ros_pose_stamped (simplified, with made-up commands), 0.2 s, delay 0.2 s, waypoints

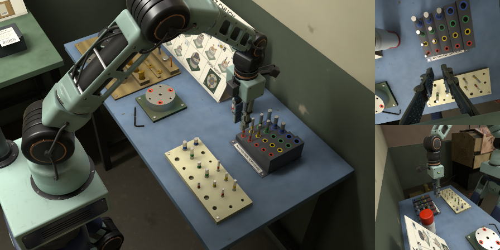R 547 -16 125, 2 1 -100, 0 -100 -1, 22. Base. Camera -52 -704 1080, 35 58 -74, 85 -52 -1
pose: {position: {x: 0.5465, y: -0.0164, z: 0.1255}, orientation: {x: -1.000, y: 0.000, z: -0.010, w: 0.004}}
gripper: {position: 0.0217}
base: {forward: 0.0000, left: 0.0000, turn_left: 0.000}

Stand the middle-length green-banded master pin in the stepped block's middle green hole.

pose: {position: {x: 0.4547, y: 0.0093, z: 0.1150}, orientation: {x: -1.000, y: 0.000, z: 0.000, w: 0.000}}
base: {forward: -0.0005, left: 0.0002, turn_left: 0.000}
